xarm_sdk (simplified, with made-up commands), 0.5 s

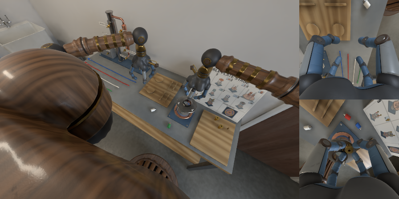R 615 94 1023, -1 0 -100, 4 -100 0, 37, tips 0 -29 178, 28 0 178, 0 28 178, -28 0 178. L 534 449 1048, 0 0 -100, -64 -76 0, 84, tips 0 52 179, 52 0 179, 0 -52 179, -52 0 179. Camera 94 47 1610, 45 35 -82, 61 -79 0
right.set_servo_cartesian([615.5, 93.7, 1023.4, -179.9, 0.3, 2.5])
right.set_gripper_position(162)
right.move_thumb(0.0, -28.6, 178.1)
right.move_index(28.3, -0.2, 178.3)
right.move_middle(0.1, 28.1, 178.1)
right.move_ring(-28.0, 0.1, 177.9)
left.set_servo_cartesian([533.8, 448.5, 1048.3, 179.8, -0.1, -40.1])
left.set_gripper_position(365)
left.move_thumb(0.0, 51.8, 179.0)
left.move_index(51.8, -0.1, 179.4)
left.move_middle(-0.1, -51.8, 178.9)
left.move_ring(-51.5, -0.4, 178.8)

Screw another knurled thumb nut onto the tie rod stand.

right.set_servo_cartesian([615.7, 91.5, 1051.8, -180.0, 0.4, 5.5])
right.set_gripper_position(200)
right.move_thumb(0.0, -32.4, 178.8)
right.move_index(32.2, -0.2, 178.5)
right.move_middle(0.1, 32.7, 178.4)
right.move_ring(-32.7, 0.1, 178.5)
left.set_servo_cartesian([533.7, 448.6, 1048.3, 179.8, -0.1, -40.1])
left.set_gripper_position(367)
left.move_index(51.9, -0.2, 179.4)
left.move_middle(-0.1, -52.4, 178.7)
left.move_ring(-51.6, -0.4, 178.8)
